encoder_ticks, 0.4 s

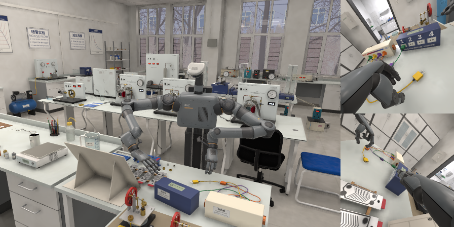R joints 47 80 -60 105 117 -36 -46, 564 -232 100, 8 16 -98, 46 87 17, 28, tips 58 103 74, 33 142 97, 6 153 101, -22 144 97. L joints 31 65 -52 138 -155 81 -86, 402 111 69, 5 -17 -98, -96 -27 0, 32, tips 17 -24 123, 26 -73 124, 6 -72 124, -13 -40 66. Torso joints 682. Base. Camera 1738 166 780, -94 -21 -26, -22 98 2
2581,2959,1368,3247,3379,1633,1526,28,58,103,74,33,142,97,6,153,101,-22,144,97,2399,2792,1456,3613,284,2970,1067,32,17,-24,123,26,-73,124,6,-72,124,-13,-40,66,682,0,0,2048

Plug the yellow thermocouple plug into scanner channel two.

2581,2959,1368,3247,3379,1634,1526,28,58,103,75,33,143,97,6,153,102,-22,144,97,2403,2671,1439,3562,205,3031,1158,34,17,-21,124,26,-72,124,6,-72,125,-13,-40,67,682,0,0,2048
